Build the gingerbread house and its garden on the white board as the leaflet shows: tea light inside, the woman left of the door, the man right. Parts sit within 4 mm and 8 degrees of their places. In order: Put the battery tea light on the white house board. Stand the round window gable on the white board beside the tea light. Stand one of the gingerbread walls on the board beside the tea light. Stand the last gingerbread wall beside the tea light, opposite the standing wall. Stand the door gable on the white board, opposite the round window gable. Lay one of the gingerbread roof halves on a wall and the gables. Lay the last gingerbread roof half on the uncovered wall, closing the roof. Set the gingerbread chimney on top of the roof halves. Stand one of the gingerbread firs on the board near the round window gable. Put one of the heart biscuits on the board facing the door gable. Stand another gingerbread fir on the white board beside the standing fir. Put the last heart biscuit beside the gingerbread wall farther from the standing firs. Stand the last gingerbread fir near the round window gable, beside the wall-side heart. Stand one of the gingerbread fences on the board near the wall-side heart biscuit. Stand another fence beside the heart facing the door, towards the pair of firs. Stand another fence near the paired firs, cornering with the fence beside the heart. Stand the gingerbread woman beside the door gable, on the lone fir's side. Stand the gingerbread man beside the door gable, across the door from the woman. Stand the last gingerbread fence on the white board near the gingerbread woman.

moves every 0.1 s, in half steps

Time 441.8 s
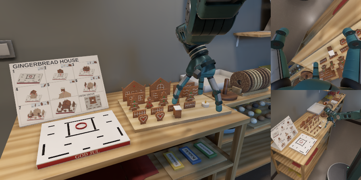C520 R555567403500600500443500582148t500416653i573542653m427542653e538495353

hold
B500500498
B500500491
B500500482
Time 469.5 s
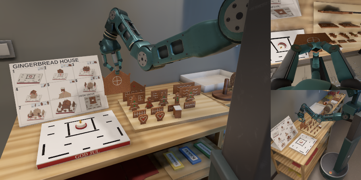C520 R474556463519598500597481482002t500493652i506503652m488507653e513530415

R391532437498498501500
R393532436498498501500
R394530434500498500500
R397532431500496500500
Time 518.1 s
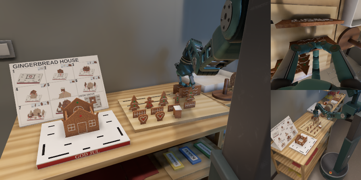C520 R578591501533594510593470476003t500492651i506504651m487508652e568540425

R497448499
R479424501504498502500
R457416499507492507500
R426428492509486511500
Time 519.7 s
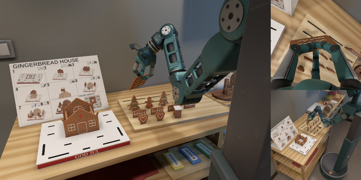C520 R504562466477587543591504541003t500492651i506504651m487508652e545562406

R395486432506458513500
R394486434507456515500
R394486437507456515500
R395484439506458513500
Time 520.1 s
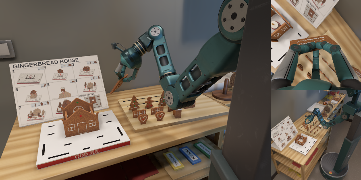C520 R481559451456582537573509568003t500492651i506504651m487508652e537563402

R395484439506458513500
R395484439504460514500
R395486436505460516500
R398494432505462516500
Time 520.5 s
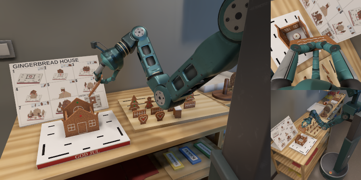C520 R458556437439576524548512587003t500492651i506504651m487508652e528561399

R403506429504464514500
R417530432502468515500
R436554444501474513500
R464556466500486507500
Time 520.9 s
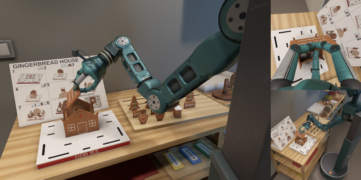C520 R439562422428569510525513596003t500492651i506504651m487508652e522562393

R490544488501494502500
R501528497
R502516499
hold
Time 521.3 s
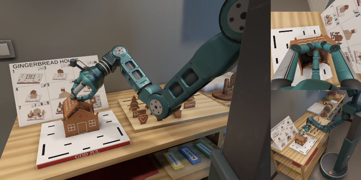C520 R438569420427568508523513596003t500492651i506504651m487508652e523564391

hold
hold
R503502501499500503500
R503506501496500505500
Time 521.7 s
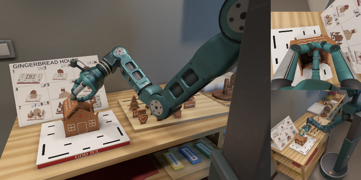C520 R438569420426567508523514596003t500492651i506504651m487508652e524564390

R501510502495500508500
R501512502495500508500
R503514501495500508500
R501512502495500508500
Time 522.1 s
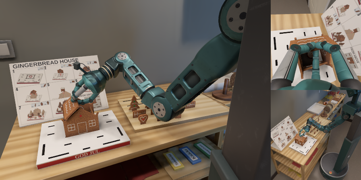C520 R438572420423563505522519596003t500492651i506504651m487508652e526566390

R501510502497500507500
R503512501497500507500
R503512501497500507500
R500508500497500507500
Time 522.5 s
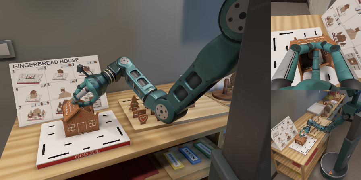C520 R438574421420560504521522595003t500492651i506504651m487508652e528568389

hold
hold
hold
Rt500506496i491495494m512493493
Rt500499499i499499498m506497497
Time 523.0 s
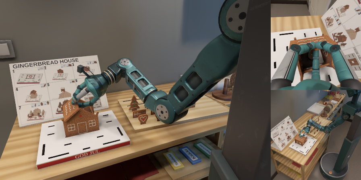C520 R438574420419559503520523595004t500492651i506504651m487508652e529568388

Rt500492501i507504501m499500500
Rt500490501i509505501m497502500
Rt500490502i510506502
Rt500495501i506504501
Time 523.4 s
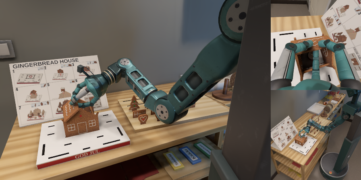C520 R438574420419559503520523595020t500481652i516509652m484509652e529568388

Rt500499500i502501500
hold
Rt500501500
Ri499500500
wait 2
R512492504t500496500i503502500m497502500
R521482508t500493500i506503500m494503500
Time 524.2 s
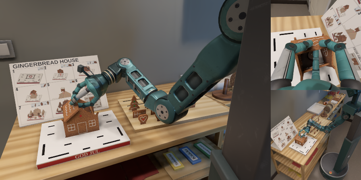C520 R439574421419559503520522595022t500481652i516509652m483510652e529568389

R523468509
R520458509499502498500
R527452521497510492500
R538454537495522484500
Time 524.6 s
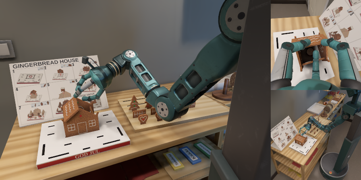C520 R444565424421561506524523594033t500475652i521512652m478513652e529567392

R560478557491536478500
R583506571486548474500
R596524572483554473500
R601530569482556476500
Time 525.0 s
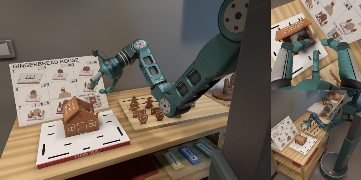C520 R461565438438575522557524579034t500475652i522513652m478513652e534566395

R602530563481558477500
R604528559482558479500
R606526558481562481500
R606524558480564484500
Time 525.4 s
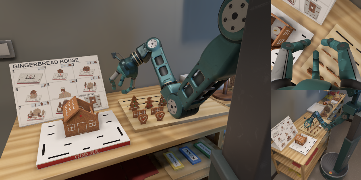C520 R484572452463587532588521543034t500475652i522513652m478513652e541568396

R607520560480566484500
R606518563483566485500
R604516567486568485500
R602514570487568487500
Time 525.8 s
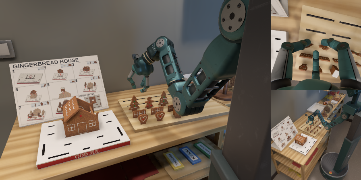C520 R507576466489594532599514493034t500475652i522513652m478513652e546567399

R597510578489566490500
R594508585490564492500
R594504587493560493500
R594502587496558493500
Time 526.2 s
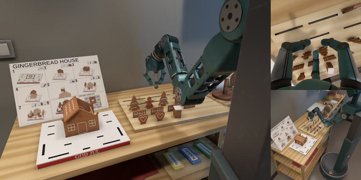C520 R528578484508597524585505448034t500475652i522513652m478513652e549561408

R594500585498554494500
R596498581500552493500
R602496578502550492500
R604496574502548492500
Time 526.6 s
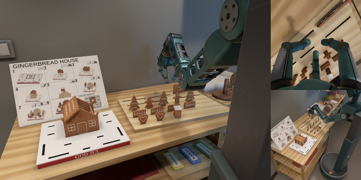C520 R550578501521597516558501418034t500475652i522513652m478513652e554550418

R607502564504544491500
R604510555504540488500
R579524538505528490500
R548532519505516492500
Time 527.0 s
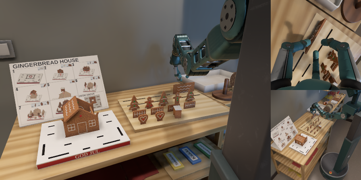C520 R571580513531595510532499405034t500475652i522513652m478513652e559539426

R521526508
hold
hold
hold
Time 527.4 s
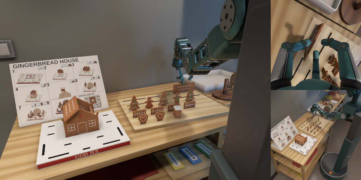C520 R574584514533594510529500404034t500475652i522513652m478513652e560539426

hold
hold
R498516501t500505500i496498500m504498500
R500530500
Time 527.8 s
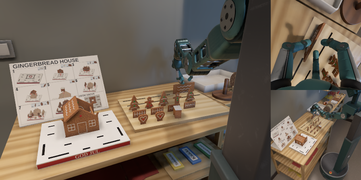C520 R573586514533594510529500404030t500477652i520512652m480512652e560539426

R500536500t500505500m504498500
R500532500t500505500i496498500m504498500
R500520500t500505500i496498500m504498500
Rt500505500i496498500m504498500
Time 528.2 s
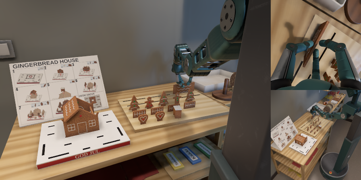C520 R573591514533594510529500404019t500484652i516509652m484509652e560540426

Rt500505500i496498500m504498500
Rt500505500i496498500m504498500
Rt500503500i496498500m504497500
Rt500500499i495497500m501500500
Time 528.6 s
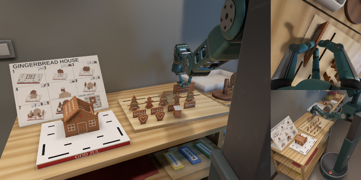C520 R573591514533594510530500404012t500487653i513508653m487508653e560540425

hold
Rt500500499i494497499
Ri494496499
Rt500505498i494497497m506497497
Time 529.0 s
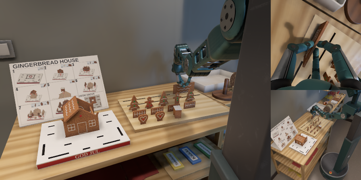C520 R573591514533594510530500404011t500485653i509505654m487507653e560540425

Rt500509496i491494494m511494495
Rt500513494i487492491m514492492
Ri488493492m510494494
R500490500i490493493m508495495e500492500
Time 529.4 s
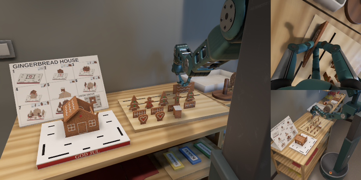C520 R573591514533594510530500404004t500486653i507504652m492504650e560540425

R500474500t500512494i491493493m507495495e500476500
R500456500i491493494m507495496e500464500
R499448498i491493494m507495496e500460500
R499452498i492493494m506495496e500460500
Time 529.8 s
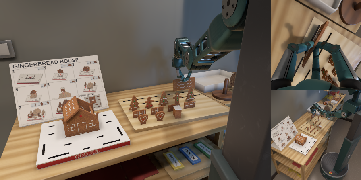C520 R573582514533594510530500404004t500486653i507504651m493504650e560534425

R500460500i492493494m506494496e500460500
R500462500i492492494m506494496e500460500
R500464500i492492494m506494496e500460500
R500476500i493492494m506494496e502464499
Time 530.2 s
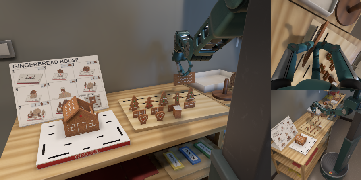C520 R573574514533594510530500404004t500486653i507504651m493504650e560525425

Ri493492495m505493496
Ri493491495m505493496
Rt500513494i493491495m505493496
Ri493491494m505493496
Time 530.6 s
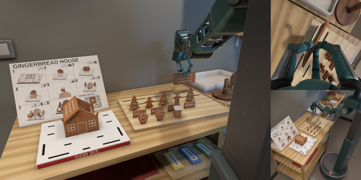C520 R573574514533594510530500404004t500486653i507504652m492504650e560523425

Ri493491494m505493496
R493490497500498500500t500513493i494491494m505493496
R479472492499496498500i494491494m504493496
R452462483496490498500i494491495m504493496
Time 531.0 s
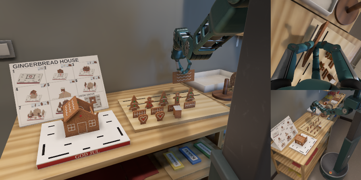C520 R570570513533594510532499405004t500486652i507504651m492504650e559524425

R417464467495480496500i494490495m504493496
R392474450494472494500i494490495m504493496
R385486435491470494500i495490495m504493497
R390492428490470492500i495490495m503493497
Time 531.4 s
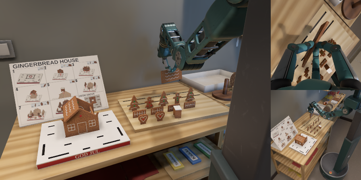C520 R548565501535593513550493414004t500486652i507504651m492504650e550532419

R395496420490470492500i495490495m503492497
R400498414490468492500t500513493i495490495m503492497
R404498409492468491500i495490495m503492497
R404498405492466491500i495490495m503492497
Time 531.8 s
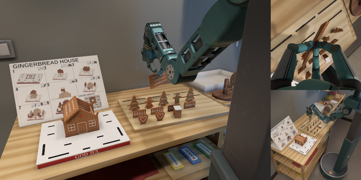C520 R528565482537591517568485428004t500486652i507504651m492504650e540541408

R407498403492464491500i495490496m503492497
R408498404491462489500i495490496m503492497
R406496408491460489500i495490496m502492497
R400496414490456488500i495490495m502492497
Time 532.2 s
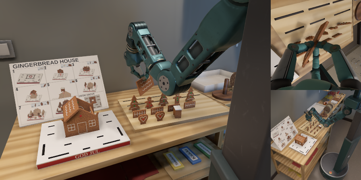C520 R508564462539589524584476452004t500486652i507504652m492505650e532547397

R393498421491454486500t500514493i495491495m502491497
R387498427492454488500i495491495m502491497
R384496434492454488500i495491495m502491497
R383496439494454487500i495491495m502492497
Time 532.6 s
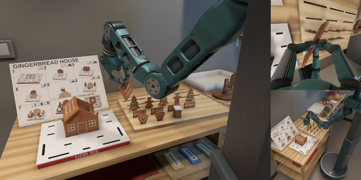C520 R484563447538587533593465485004t500486652i507504651m492505650e520546389

R383496442495454489500i495491495m502492497
R383496439495456489500i495491495m502492497
R387496437498456489500i495491496m502492498
R392498434498458489500i495491496m502492498
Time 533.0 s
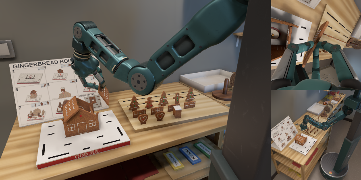C520 R459563433533584543589457516005t500486652i507504651m492505651e507539383

R402504432497462492500i495491496m502492497
R426510443498470494500i495491496m502491497
R461514468499482498500i495491496m502491497
R489514490i495491495m502492497
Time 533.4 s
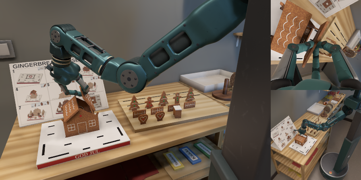C520 R446565423528583548582453532004t500486652i507504652m492505650e500535377

R499514498498498501500i495491495m502492497
R500508500i495491495m502492497
Ri495491495m502492497
R500500500i495491495m502492497
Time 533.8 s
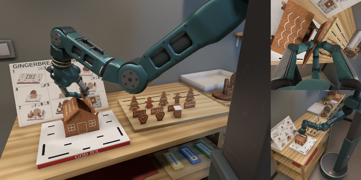C520 R446566423528583548582453533004t500486652i507504651m492505650e500535377

Ri495491496m502492497
Ri495491496m502492497
Ri495491495m502492497
Ri495491495m502492497
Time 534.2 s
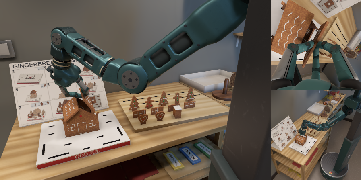C520 R446566423528583548582454533004t500486652i507504651m492505650e500535377

R500502500i495491495m502492497
R500506500499500498500i495491496m502492498
R500508500i495491496m502492498
R501508502i495491496m502491497
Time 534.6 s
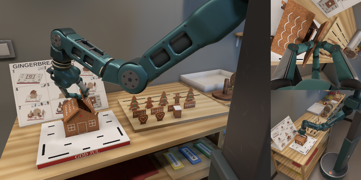C520 R446568423529583547582453533004t500486652i507504652m492505651e500535377

R501508502499500498500i495491496m502491497
R501508502i495491496m502491497
R500508500i495491496m502491497
R502510499i495491495m502491497
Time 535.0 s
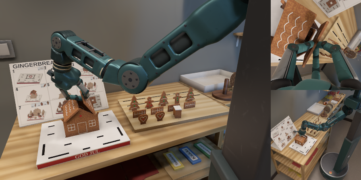C520 R446570424529583547582453533004t500486652i507504652m492504651e500535377

Ri495491495m502491497
Ri495491495m502491497
Ri495491496m502491497
Ri495491496m502491497
Rt500511494i496494496m503495497
Rt500504498i499497499m501497499
Rt500499500i501500500m499500500
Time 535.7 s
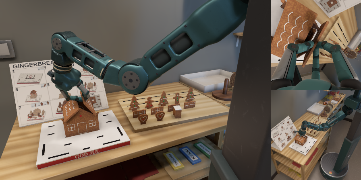C520 R446570424529583547582453533005t500485652i507504652m492505650e501536377

Rt500499500m499501500
Rt500499500i502501500m498501500
Rt500499499i502501500m497501500
Ri502501500
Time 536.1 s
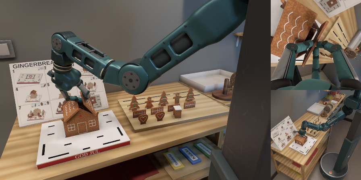C520 R446570424529583547582453533009t500483653i509505652m490506650e501536377

hold
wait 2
R497500499
R494500499
R492498498
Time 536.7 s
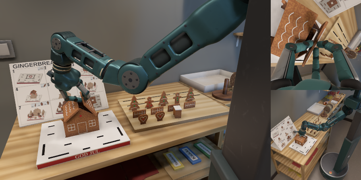C520 R446570423529583547582453533012t500482652i510506652m489506651e500535377

R491496496
R492494495
R493496497
R493496497
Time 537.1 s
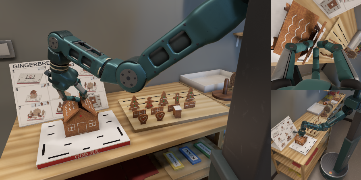C520 R444569423529583547582453533012t500482652i510506652m489506651e499534377

R493494497
R491488496i501501500
R488482496t500501500i504502500m498501501
R488472496m497502501
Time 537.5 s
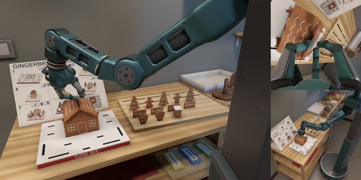C520 R442567422529583547582453533012t500482652i511506652m489507651e497532377

R491466496i503502501
R494474499m498501501
hold
R502500499
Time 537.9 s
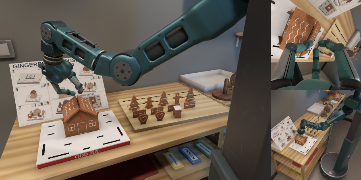C520 R440562421529583547582453533017t500483652i514508653m486508652e495529377

hold
R503500501t500497501i503502500m497502501
R513498509498504501500t500491501i508505500m492505501
R532498520497508502500t500486500i512507500m488507500
R562508539492516505500t500483500i515509500m485509500
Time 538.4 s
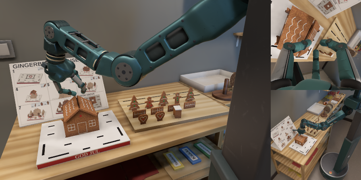C520 R443562423530584545583454531032t500475653i521512653m479512653e497531379

R592522551489524509500t500487500i512507500m488507500
R609528552488526510500
R613530544489526509500
R617528535489526509500
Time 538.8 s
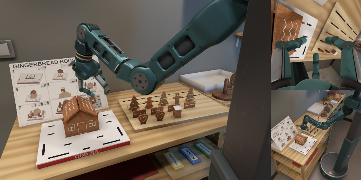C520 R465567434531590532591462519059t500462653i532519653m468519653e511541385

R620528528489528509500
R619526524490528511500
R621526518490528514500
R623524514490530514500
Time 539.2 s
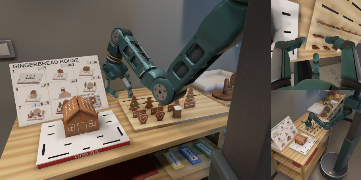C520 R490573439527594519596472503059t500462653i533519653m467519653e528551387

R623524512490532514500
R624522509491534515500
R625520506492534517500
R625516503493536519500
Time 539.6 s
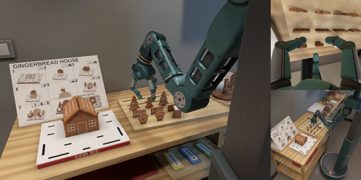C520 R517578441518598507597484481059t500462653i533519653m467519653e545557385

R624516502496540519500
R619522498497540521500
R610530494498536520500
R576540492499526513500
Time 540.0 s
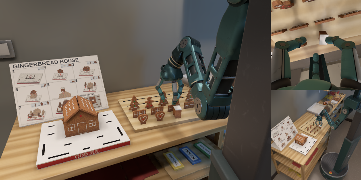C520 R542583441503600500589498454059t500462653i533519653m467519653e559562378

R539546494499514506500
R512532497
R503512501
hold
